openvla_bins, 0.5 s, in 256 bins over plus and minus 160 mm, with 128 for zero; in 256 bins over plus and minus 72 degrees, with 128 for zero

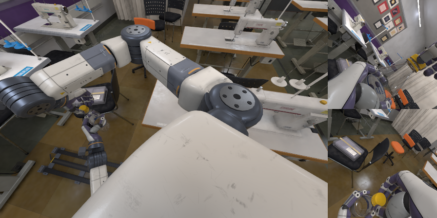R -347 -4 466, -1 55 84, -19 -82 54, 23, tips 15 29 124, 20 68 125, 4 66 125, -12 62 122, -27 64 109. L -340 30 570, 29 -86 42, 96 26 -13, 34, tips 15 -24 123, 21 -75 125, 5 -71 122, -12 -72 120, -28 -103 103. Base. Head -51 57. Camera 714, 0 -54 -84

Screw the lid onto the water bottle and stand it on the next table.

126 128 128 128 176 201 23 128 128 128 128 128 128 128 128 128 128 128 128 128 128 128 128 128 128 128 128 128 52 128 128 128 128 128 128 128 128 128 128 128 128 128 128 128 128 128 128 128 128
